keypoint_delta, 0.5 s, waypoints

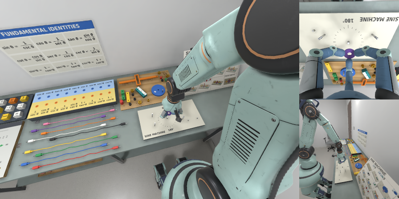R 107 603 307, -1 100 4, -96 -2 29, 23, tips 0 -20 133, 19 11 132, -15 8 132. Base. Camera 708, 0 84 55, 100 0 0

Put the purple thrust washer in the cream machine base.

R499543502497501501505501498t500501499i497499499m501500500
